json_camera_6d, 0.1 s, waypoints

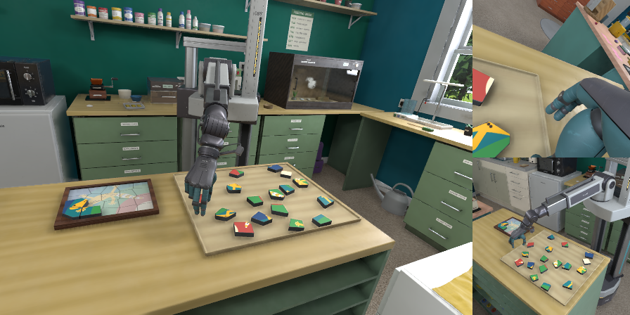R -94 137 767, -10 92 39, -21 36 -91, 57, tips 15 11 122, 24 84 123, 6 84 123, -8 31 78, -18 32 70. Base. Camera 490, 9 -92 -38
{"arm": {"position": [-0.094, 0.137, 0.767], "rotation": [0.971, 0.177, -0.159, -0.215, 0.361, -0.907], "gripper": 0.057, "thumb": [0.015, 0.011, 0.122], "index": [0.024, 0.084, 0.123], "middle": [0.006, 0.084, 0.123], "ring": [-0.008, 0.031, 0.078], "little": [-0.018, 0.032, 0.070]}, "base": [0.000, 0.000, 0.000]}

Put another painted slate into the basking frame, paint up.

{"arm": {"position": [-0.016, 0.141, 0.775], "rotation": [0.927, 0.225, -0.301, -0.363, 0.327, -0.872], "gripper": 0.057, "thumb": [0.015, 0.010, 0.122], "index": [0.024, 0.083, 0.123], "middle": [0.006, 0.083, 0.123], "ring": [-0.008, 0.031, 0.078], "little": [-0.017, 0.032, 0.069]}, "base": [0.001, 0.000, 0.000]}
